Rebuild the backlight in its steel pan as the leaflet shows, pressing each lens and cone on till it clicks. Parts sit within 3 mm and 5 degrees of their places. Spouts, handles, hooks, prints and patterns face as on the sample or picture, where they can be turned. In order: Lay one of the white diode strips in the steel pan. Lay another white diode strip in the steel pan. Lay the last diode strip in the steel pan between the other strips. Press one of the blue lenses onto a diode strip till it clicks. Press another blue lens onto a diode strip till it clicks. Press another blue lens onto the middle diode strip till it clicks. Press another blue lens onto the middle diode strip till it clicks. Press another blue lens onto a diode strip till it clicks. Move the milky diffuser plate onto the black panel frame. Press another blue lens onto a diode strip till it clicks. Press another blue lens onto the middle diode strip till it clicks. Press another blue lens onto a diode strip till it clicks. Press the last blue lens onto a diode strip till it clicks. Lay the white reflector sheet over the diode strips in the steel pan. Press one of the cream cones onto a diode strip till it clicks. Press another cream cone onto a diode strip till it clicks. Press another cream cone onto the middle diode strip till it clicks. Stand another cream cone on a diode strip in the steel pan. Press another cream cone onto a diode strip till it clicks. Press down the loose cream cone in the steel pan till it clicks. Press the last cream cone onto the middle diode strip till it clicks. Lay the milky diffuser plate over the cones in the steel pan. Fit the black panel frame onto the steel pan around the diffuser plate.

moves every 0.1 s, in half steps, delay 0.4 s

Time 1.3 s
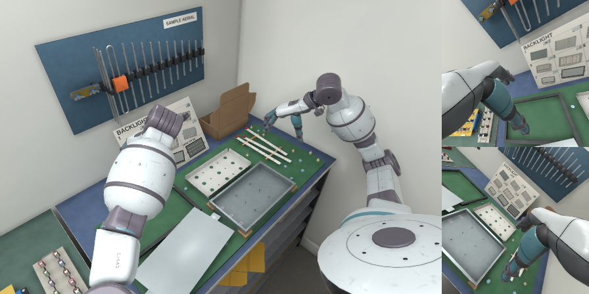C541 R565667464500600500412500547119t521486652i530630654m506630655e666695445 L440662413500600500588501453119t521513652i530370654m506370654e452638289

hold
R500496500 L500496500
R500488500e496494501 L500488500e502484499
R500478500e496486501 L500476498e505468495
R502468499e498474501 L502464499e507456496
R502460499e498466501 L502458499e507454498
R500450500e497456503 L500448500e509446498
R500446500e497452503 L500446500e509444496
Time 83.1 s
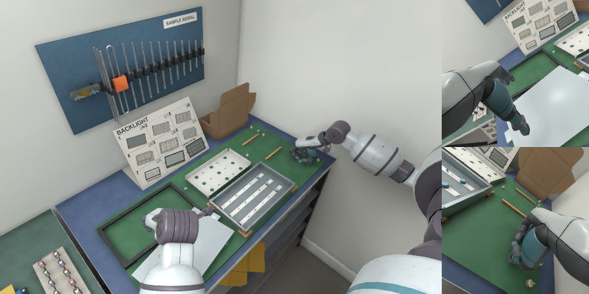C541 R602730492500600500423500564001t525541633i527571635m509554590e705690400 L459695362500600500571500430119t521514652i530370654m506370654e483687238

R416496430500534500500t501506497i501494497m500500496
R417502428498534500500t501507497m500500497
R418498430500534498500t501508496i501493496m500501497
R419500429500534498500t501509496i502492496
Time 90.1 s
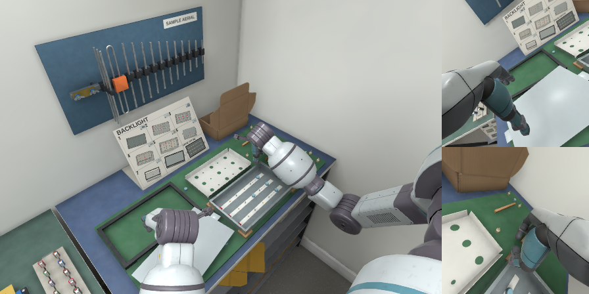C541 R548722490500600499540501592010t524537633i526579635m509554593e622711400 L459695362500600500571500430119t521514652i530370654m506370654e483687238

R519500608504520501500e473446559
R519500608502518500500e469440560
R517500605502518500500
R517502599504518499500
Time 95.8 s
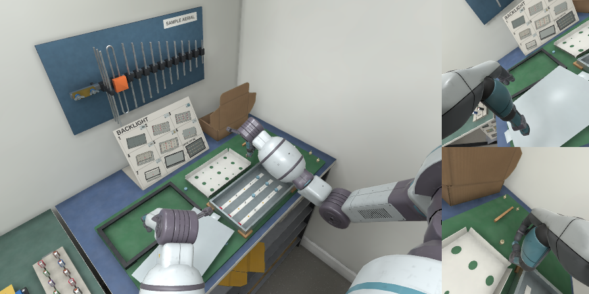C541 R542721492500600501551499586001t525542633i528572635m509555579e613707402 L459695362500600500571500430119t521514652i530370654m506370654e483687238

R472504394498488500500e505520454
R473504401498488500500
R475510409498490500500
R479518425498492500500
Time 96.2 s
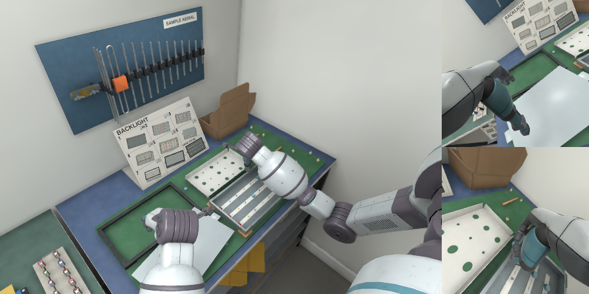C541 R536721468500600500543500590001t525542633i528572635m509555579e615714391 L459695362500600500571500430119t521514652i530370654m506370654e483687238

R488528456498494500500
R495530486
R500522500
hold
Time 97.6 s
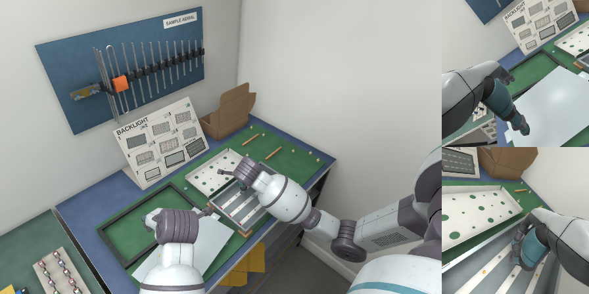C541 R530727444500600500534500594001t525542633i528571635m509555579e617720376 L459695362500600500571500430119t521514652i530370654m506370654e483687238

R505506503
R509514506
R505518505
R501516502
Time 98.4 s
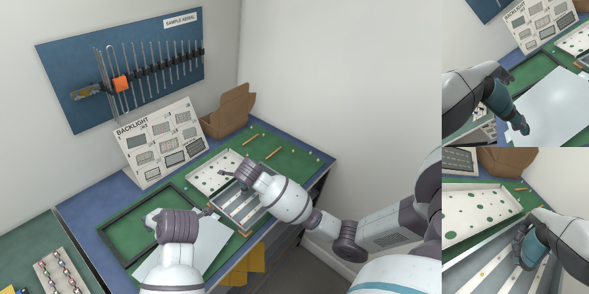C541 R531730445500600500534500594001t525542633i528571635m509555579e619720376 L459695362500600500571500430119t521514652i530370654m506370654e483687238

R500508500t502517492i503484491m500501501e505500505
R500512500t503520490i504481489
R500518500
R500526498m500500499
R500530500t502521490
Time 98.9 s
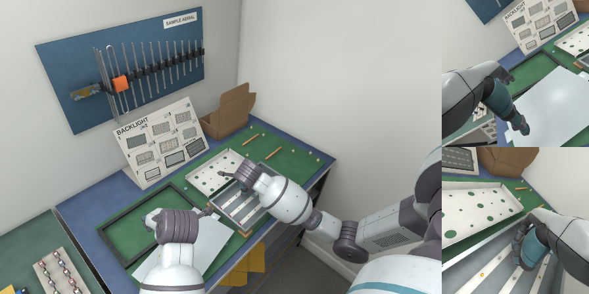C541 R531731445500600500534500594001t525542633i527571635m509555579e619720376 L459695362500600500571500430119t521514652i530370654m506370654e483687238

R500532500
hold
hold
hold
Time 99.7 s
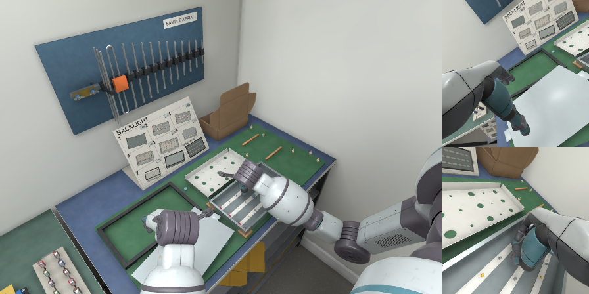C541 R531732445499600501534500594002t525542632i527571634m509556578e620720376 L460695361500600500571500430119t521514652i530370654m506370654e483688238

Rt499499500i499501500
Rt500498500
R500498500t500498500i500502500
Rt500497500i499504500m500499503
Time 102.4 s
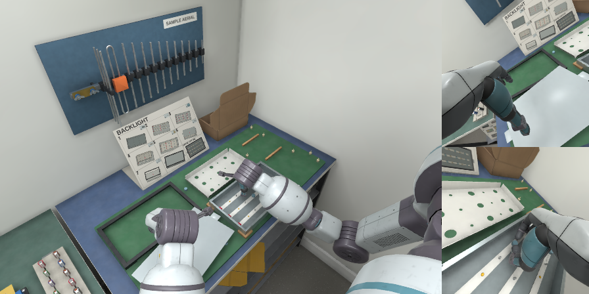C541 R531731445500600500534500594007t524539634i527578635m509554593e620720376 L459695362500600500571500430086t522514652i522371653m508445594e483687238

R478466472500472500500t500493500 L480536456500492500500t500490500i500510500
R473488469500468500500 L482536456500494500500t500489500i500510496
R471500466500466498500 L482536456500492500500t500489500i501511490
R470498464500464500500 L482534456500492500500t500490499i502510485
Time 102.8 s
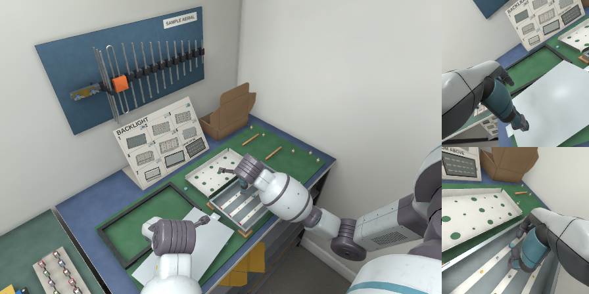C541 R530723443500600500529500596020t524531633i526586635m509554593e618719377 L457700356500600500574500432069t522506653i522387654m508445593e485687232

R470500464498464501500 L480534456500494500500t500490493i502509485
R469502466498464501500 L482534456500494500500t501489486i501503492
R471500466500466502500e516498512 L483532461500492500500t502489482i501502497
R471500466500466500500 L484532463500494500500t501495490i500501499
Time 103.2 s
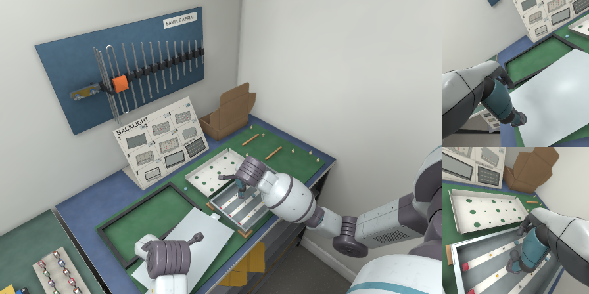C541 R524720436501600501505499600027t524526633i525591635m509554593e620719380 L453707346500600500577500437048t522492653i523402647m508445593e489685221

R471500466500464500500 L486532466498494501500t501496493
R469500466500464502500e516492527 L487532470498494501500t500497501i501504499m500500498
R469500466498464501500e515492531 L489528477500496500500t500501500i500501500m500500499
R471500466498464501500e509494523 L493522486t500501501
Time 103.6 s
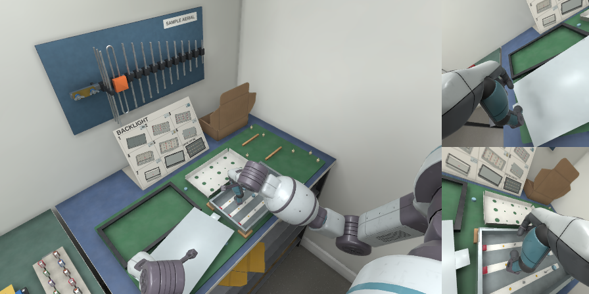C541 R517720428501600500478500598027t524526633i525591635m509554593e623719381 L449714337500600501580500441030t524477637i524408636m508445593e493683211

R471500466500466502500e506494516 L498514491t500500497i499498500m500500501
R469500466500466502500 L499504498i500499500
R469498466498466501500 Lt500499498i500499500
R471504466498466501500
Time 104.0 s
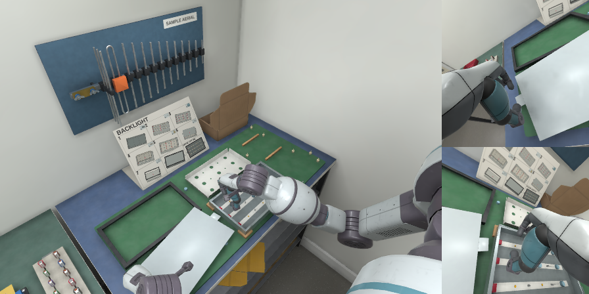C541 R510720421501600500452500588027t524526633i525591635m509554593e625718386 L446721331500600500582500443028t524476636i525411635m508445592e497682205

R472504471498468501500
R476506473500470502500 L500500500
R482510481500478502500
R489514487498488501500
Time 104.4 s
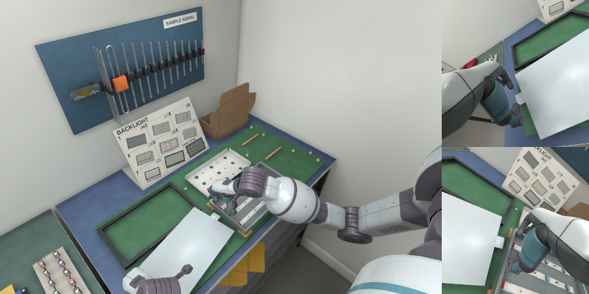C541 R504720413501600500431500572027t524526633i525591635m509554593e625716390 L446722331500600500582500443028t524475633i525409635m508445593e498682204

R495508495498494500500
hold
hold
R500502500
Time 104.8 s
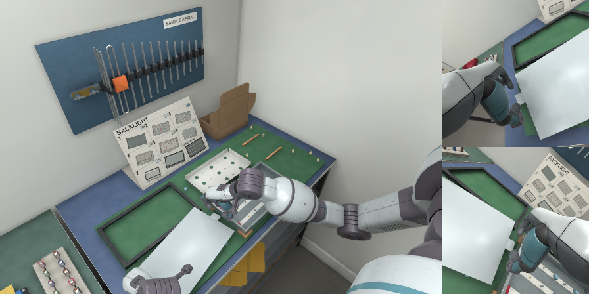C541 R499722408500600501418500558027t524526633i525591635m509554593e625715392 L446722331500600500582500443028t524475633i525409635m508445593e498682204

L500502500
R500510502 L500510500
R499518506 L501518502
R499524506 L501524502
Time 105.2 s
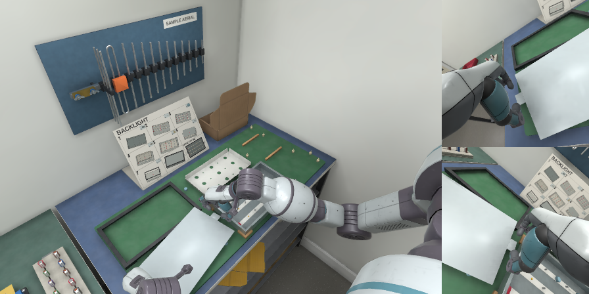C541 R499722407501600500417501556027t524526633i525591635m509554593e625715392 L446722331500600500582500443028t524475633i525409635m508445593e498682204

R499522504 L500522500
R500520502 L500520500
R500514500 L500516500
R500508500
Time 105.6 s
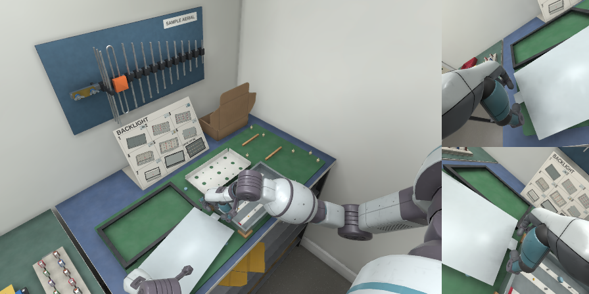C541 R499725408501600500417501556027t524526633i525591635m509554593e626715392 L446725331500600500582500443028t524475633i525409635m508445593e498683205

hold
L500500500
Rt500504500i500497500 Lt500497500i500503500
Rt499505500i500495500 Lt500495500i500505500
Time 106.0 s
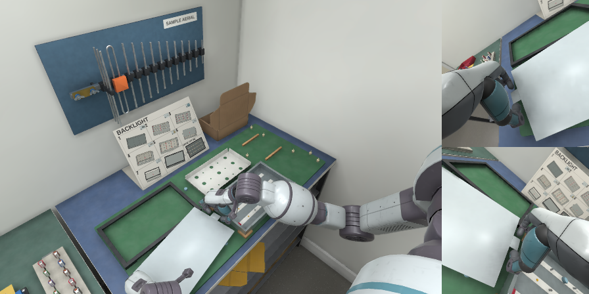C541 R499729408501600500417501556027t524526633i525591635m509554593e627716391 L446728331500600500582500443028t524475633i525409635m508445593e500684205

Ri500495500 Li501505500
Rt500503500i501495500 Lt500497500i501505500
Ri501495500 Lt500498500i501505500
Rt500502500i501495500 Lt500498500i500505500
Rt499502499i500495500 Lt500497500i500505500
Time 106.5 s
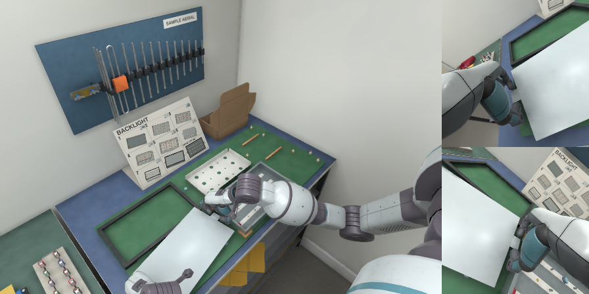C541 R499729408501600500417501556022t524529634i525588635m509554593e627716391 L446729331500600500582500443022t524472633i525413635m508445593e500684205

Rt500499499i500499499 Lt500501500i500501500
Rt500501499i500498499m500500498 Lt500499499i500502499m500500498
Rt500503499m500499496 Lt500497499i500503498m500501496
R500494500 L500496500
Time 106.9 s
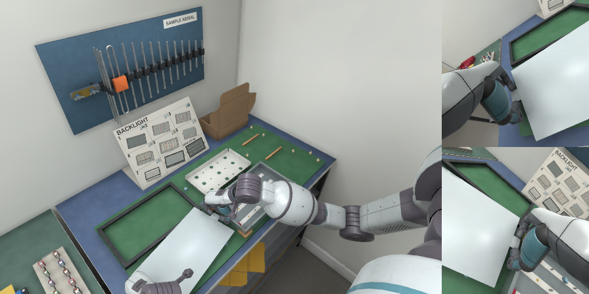C541 R499729409501600500417501556017t524531634i526582635m509554593e627716391 L446728331500600500582500443017t524469633i526418635m508445593e500684205

R500484500t500504499i501496499m500500496 L500484500i500504499m500500496
R500476500m500500496 L500476500t500498499m500500496
R500472500m500500496 L500470500t500498499i501504499m500500496
R500476500i500496499m500500496 L502476500t500497499m500500496
R500486500 L500488500
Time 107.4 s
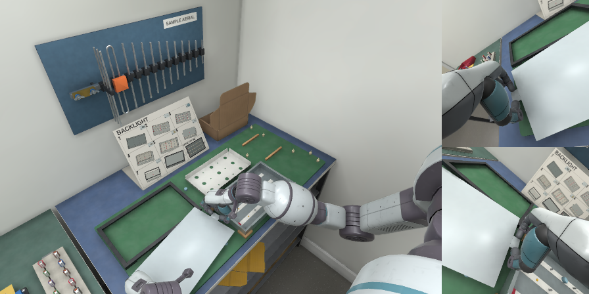C541 R499728408501600500417501556015t524533633i526581635m509554589e627716391 L446728331500600500582500443014t524467633i526419635m508446589e500684205

Rm500501498 L500496500i501505498m500499497
hold
hold
hold
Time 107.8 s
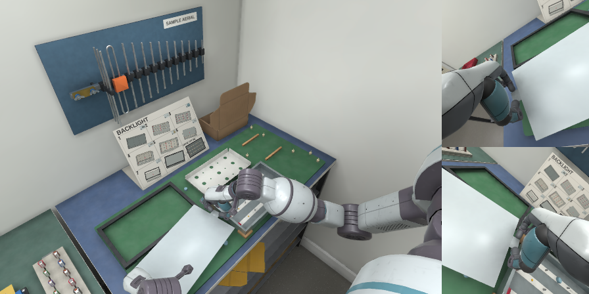C541 R499723409500600500417500556014t524533633i526581635m509554584e625715392 L446723331500600500582500443014t524466633i526419636m508446584e498683205

hold
R500498500
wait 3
R490498506500502500500 L488500507
R481498512500504500500 L473498518500502500500
R466498521500504500500 L455498532500504500500
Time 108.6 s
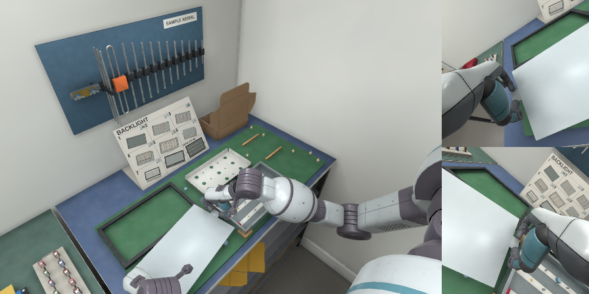C541 R498723409500600500417500556014t524533634i526581635m509555583e625715392 L446723331500600500582500443014t524466633i526419636m508445582e498683205

R456500528500506500500e461486517 L440500541500506500500
R446498534500508500500e458470543 L428498548500508500500
R442498535500508500500e454466544 L421496553502510500500
R440494537500508502500e450466535 L421494555501508502500
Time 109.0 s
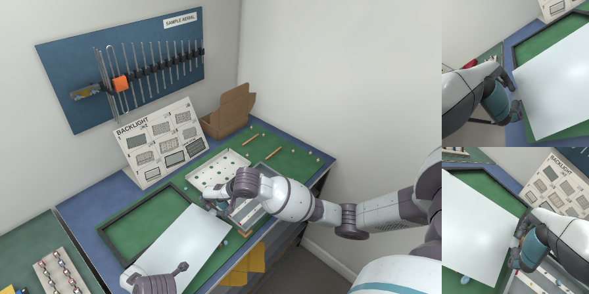C541 R496723410500600500418500558014t524533634i526581635m509555583e623715392 L442722333500600500582500442014t524466633i526419636m508445582e497683207

R440498535500508502500e453462540 L421498553501508502500
R442496535500508500500e452458544 L421496555502510500500
R442496535500510500500e452454544 L420494557502508500500
R442498533500510502500e454462528 L423498553501508502500
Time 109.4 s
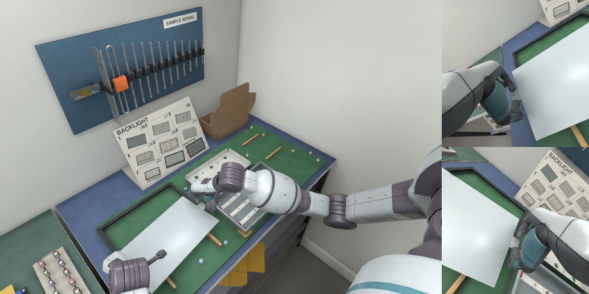C541 R484722418501600500422501562014t524533634i526581636m509555583e613709399 L426722344501600500578499438014t524466633i526419636m508445582e489684219

R445500532500508502500e454472509 L428500550501508502500
R452506527500506502500 L438506544501506502500
R459510523501506502500 L447512539501506502500
R476516513 L470518523
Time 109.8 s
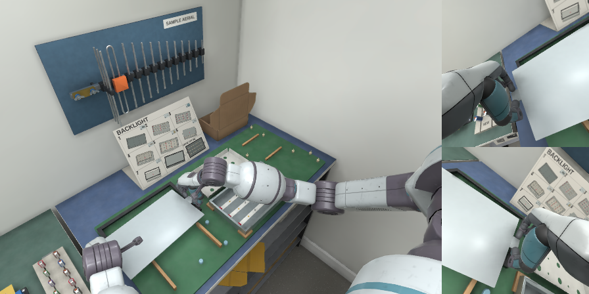C541 R471722425501600500426501567014t524533634i526581636m509555583e602700408 L408722356501600500574499433014t524466633i526419636m508445582e481684235

R491518504 L489518510
R500512498500500500500 L502512500
L502502499
hold
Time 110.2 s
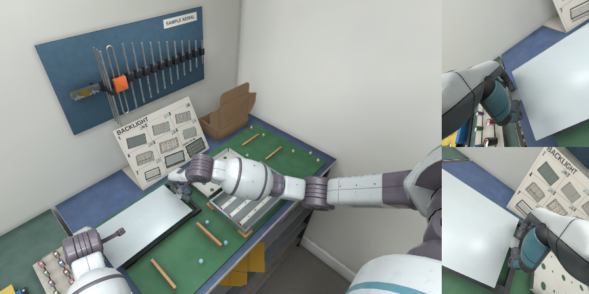C541 R460724431500600500429500571014t524533634i526581636m509555583e593695409 L395724364501600499571499429014t524466633i526419636m508445582e475682250

hold
R502508499 L504510499
R502512499 L507514498
R502514499 L505516497
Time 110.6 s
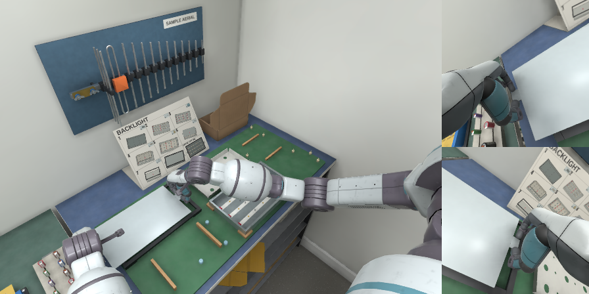C541 R460726432500600500429500571014t524533634i526581636m509555583e592695408 L394725365500600500571500429014t524466633i526419636m508445582e475683252

R500508498 L502510500
hold
L502504500
hold
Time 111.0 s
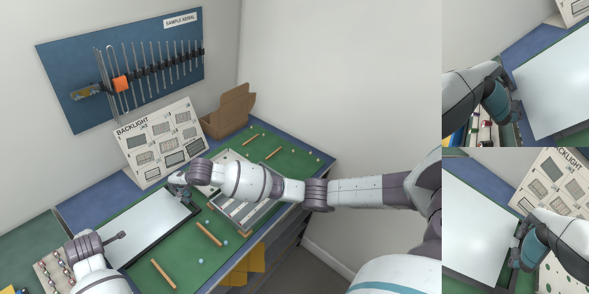C541 R461729431500600500429500571014t524533634i526581635m509555583e592696407 L395728364500600500571500429014t524466633i526419636m508445582e476684251

hold
R498502500t500501499i500498499 Lt500499499i500503499
Rt500500501i500499500 Lt500500501i500501500
Rt500499500i500501500 Lt500501500i500499500
R500502500
Rt501498500i500502500 Lt500502500i500499500
Rt500498500 Lt500502500i500498500
Rt500494500i499506500m500500501 Lt500506501i499494500m500500501
Rt500494500i499508500m500499505 Lt501507501i499490500m500501505
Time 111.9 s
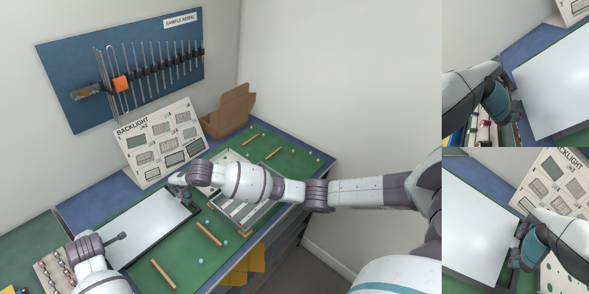C541 R461729431500600500429500571015t524533634i526581635m509555583e593696407 L395729365500600500571500429015t524467633i526419636m508445582e476684251

Rt500496500i499506500m500500507 Lt500505500i499494500m500500507
Rt500499500m500500507 Lt500501500m500500507
R500490500t500505500i500495500m500500506 L500492500t500494500i500506500m500500507
R500474500t500506500 L500476500t500490500i501509500
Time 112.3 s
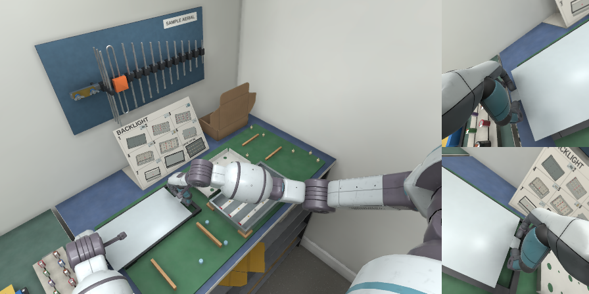C541 R461730431500600500429500571020t524530634i526584635m509555583e593696407 L395729365500600500571500429020t524470633i526415635m508445582e476684251

R503450503i500495500 L518462502500504500500t500489499i501511500m500500502
R510432509i500498500 L550460506500510500500t500500499i500501499
R523428522500502500500 L580472509500516500500t500500499i500501499m500500496
R543438542500504500500t500497499i500499499e524484537 L596488511500518500500t500505500i500503500m500500501
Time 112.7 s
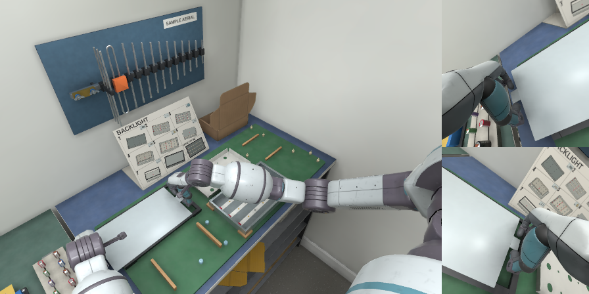C541 R461729431500600500429500571025t524527634i525589635m509554591e593696407 L395729365500600500571500429025t524473634i525411635m508446591e476684251

R560460558500504500500t500500499i500496499m500500498e543490542 L602498513499520498500t500499500m500500501
R570482569500506500500t500502500i500499500m499500500e555496536 L604500513499522498500t500496500
R575496574499508498500t500501500i500499500 L603500515500522498500
R575500574499508498500t500501500i500502500m500500501 L604502513500522498500t500496500i500501500
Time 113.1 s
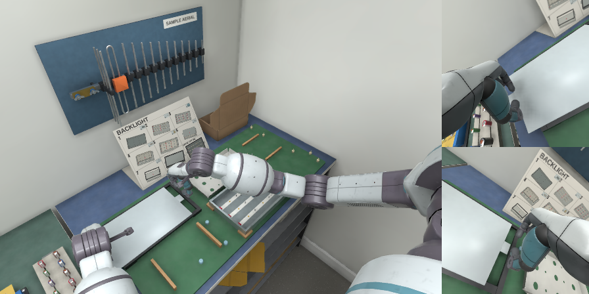C541 R463715434500600500430500571017t524532634i525584635m509554593e592693410 L404721366499600500566501425015t524467633i526417635m508446592e477683247

R575502572500506500500i500501500 L604502513500522498500t500502500
R575502572500506500500 L604502513500520498500t500500499i500503499m500500499
R576500574500506500500 L604500513499520498500t500501500i500501500m500500501
R576502574500508500500e563492528 L604500513499522498500t500501500m500500501
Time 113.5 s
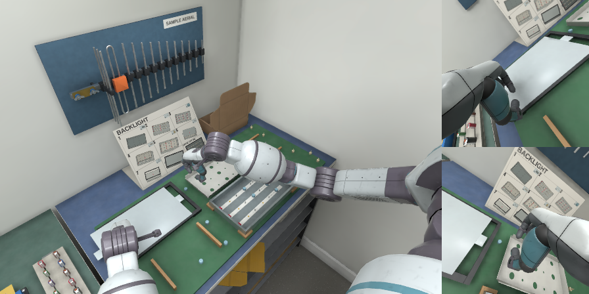C541 R477710448500600500433500574016t524532633i526582635m508554593e604692419 L427721369499600500553500415010t524464633i526422635m508446593e480686241

R575500574500508500500e564488526 L603500515500522498500t500498500i500501500m500500499
R575502572500506498500 L603502515500522498500t500499500i500499500m500499500
R575500572500506498500 L601500515500522500500i500500499
R575502572500508500500 L602502513498520500500t500498500i500499500m500500501
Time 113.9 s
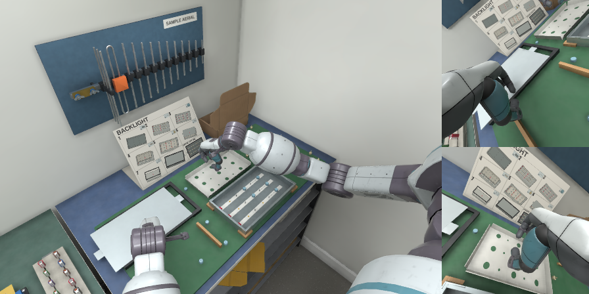C541 R494710464500600500437500578016t524533633i526583635m509554593e618692424 L450721372499600500540500408009t524464633i526424635m508446592e484688238

R575500574500508500500 L602500513499520498500
R576500574500508500500 L601498515500520498500
R575500574500506500500 L596502513500520498500
R575500572500506500500e553480517 L588506509500518498500
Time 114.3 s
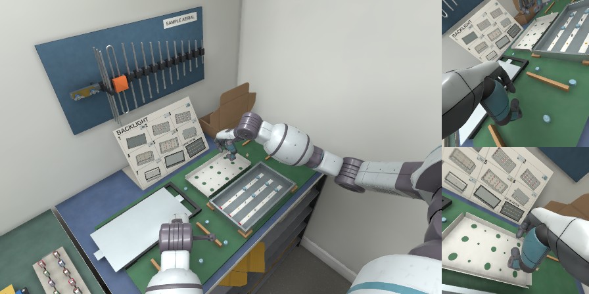C541 R510710480500600500441500581016t524533633i526583635m509554593e632690429 L472721375499600500524500403009t524463633i526423635m509445593e486691239

R575500572500508500500e551478517 L572508509500516498500
R575502572500508500500 L548512506500510500500
R575498574500506500500 L526510504500506500500
R575500574500506498500
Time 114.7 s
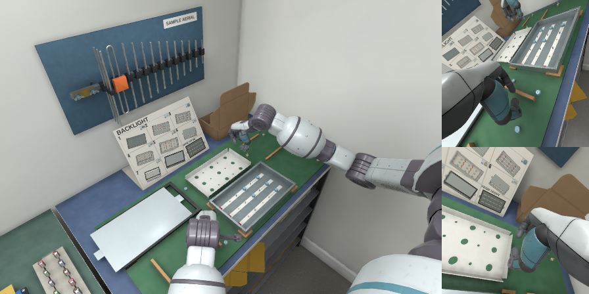C541 R527710496500600500445500584016t524533633i526583635m509554593e643687432 L494721378499600500509500400007t524461633i526423635m509446593e490695242

R575500572502508500500
R575502572502508500500
R574502570500508500500
R568498566500506500500
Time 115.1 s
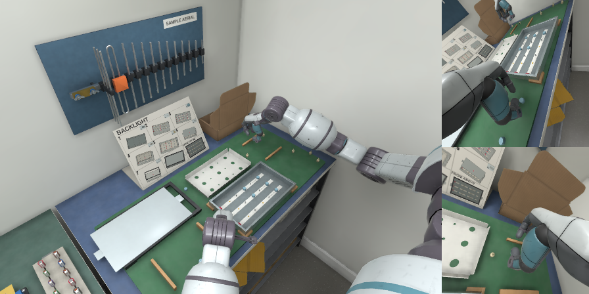C541 R543710512500600499450501586016t524533633i526583635m509554593e654683435 L506723380499600500500500400007t524461633i526423635m509446593e492698245

R556500555500504498500
R540500539502504500500
R521500522
R508500508
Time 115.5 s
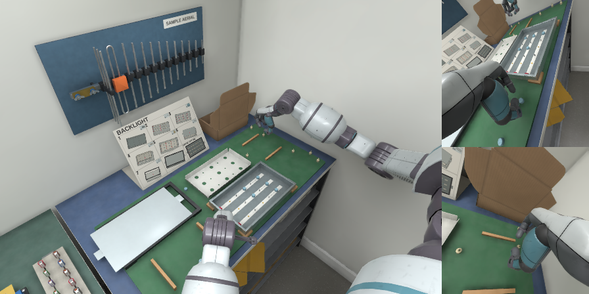C541 R559710528500600499455500589016t524533633i526583635m509554593e661679437 L506723380500600500500500400007t524461633i526423635m509446593e492698245

R501498502500500498500
R500500500
hold
L502510500t500502500i500498500
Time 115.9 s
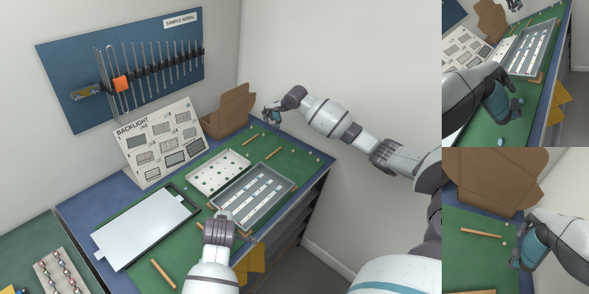C541 R569710537500600500457500590016t524533633i526583635m509554593e664676438 L506723380500600500500500400007t524461633i526423635m509446593e492698245

L506526501
L506536499
L504536501
L500532500
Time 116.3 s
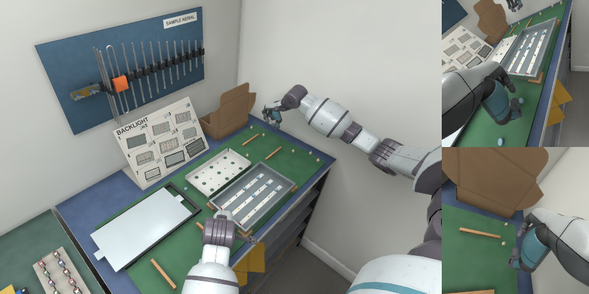C541 R569710538500600500457500590016t524533633i526583635m509554593e664676438 L506723380500600500500500400007t524461633i526423635m509446593e492698245

L500528500
L500520500
L500510500
Li499499501
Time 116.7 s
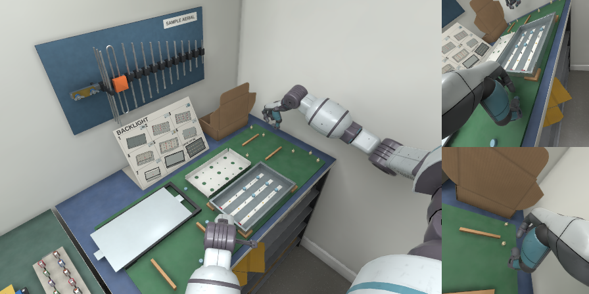C541 R569710538500600500457500590016t524533633i526583635m509554593e664676438 L507730380500600500500500400010t524463633i526421635m509446593e494699244

Lt500500501
Li499499502
L500504498
L500498498
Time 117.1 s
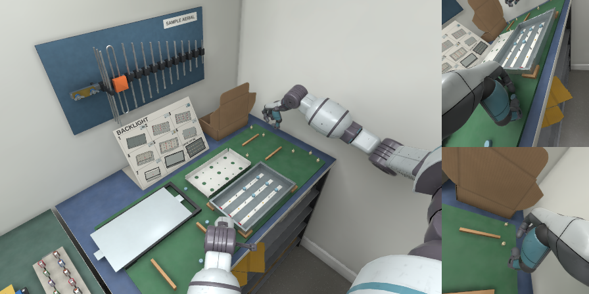C541 R569709538500600500457500590016t524533633i526583635m509554593e664676438 L507733380500600501500501400010t524463633i527421634m509446593e496700243

L499496498t500497500i500502501
Lt500495500i500505500
L500498500
Li501505500
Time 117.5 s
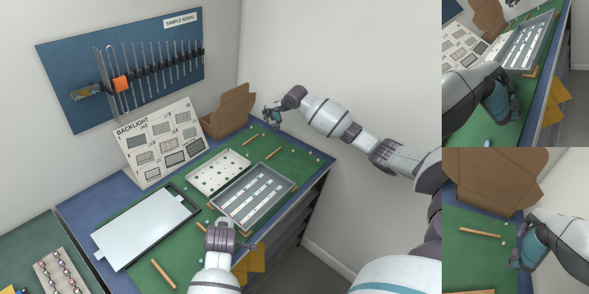C541 R569710538500600500457500590016t524533633i526583635m509554593e664676438 L507733380500600501500501400010t524463633i526421635m509446593e495700243

Lt500498500i500505500
Lt500497500i500505500
Lt500500499i500501499m500500499
Lt501498498i501502498m500500497
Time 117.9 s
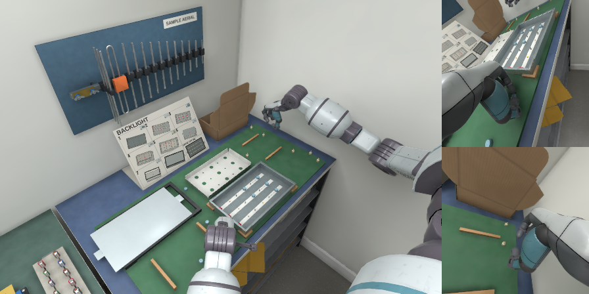C541 R569710538500600500457500590016t524533633i526583635m509554593e664676438 L507733380500600500500500400003t524459633i527425635m509446593e495700243

L500492500m500500496
L500474500t501496499i501504499m500500496
L508458510500502500500m500500497
L524448529498510500500t500496499m500500497
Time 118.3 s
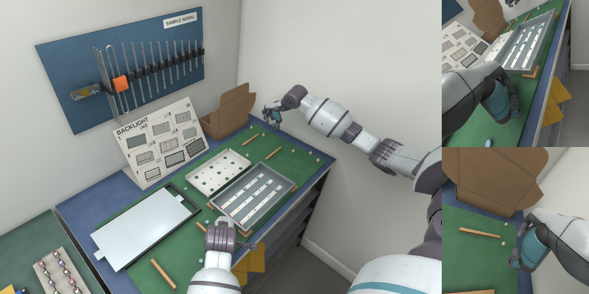C541 R569710538500600500457500590016t524533633i526583635m509554593e664676438 L507732380500600500500500400002t524459634i527428636m509446593e495700243

L541456551498518500500t500495498i500505498m500500497
L557476572500524500500i500506497m500500497
L567494580500528500500i500505498m500500496
L569498581500528500500t500496498m500500496
